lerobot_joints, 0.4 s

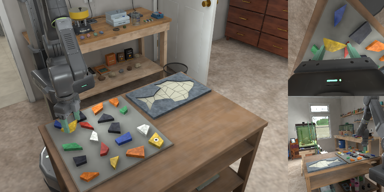R joints 12 42 95 0 43 -45, 493 -163 57, 0 0 -100, -54 84 0, 72. Torso joints 483. Base. Camera 1300 -426 719, -65 52 -56, 64 77 -3
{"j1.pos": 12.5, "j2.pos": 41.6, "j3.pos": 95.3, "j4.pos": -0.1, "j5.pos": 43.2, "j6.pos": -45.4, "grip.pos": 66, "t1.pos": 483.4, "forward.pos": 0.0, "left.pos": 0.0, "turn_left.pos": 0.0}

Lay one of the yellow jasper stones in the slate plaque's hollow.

{"j1.pos": -2.4, "j2.pos": 38.9, "j3.pos": 98.1, "j4.pos": 0.3, "j5.pos": 43.1, "j6.pos": -47.6, "grip.pos": 57, "t1.pos": 483.4, "forward.pos": 0.0, "left.pos": 0.1, "turn_left.pos": 0.0}
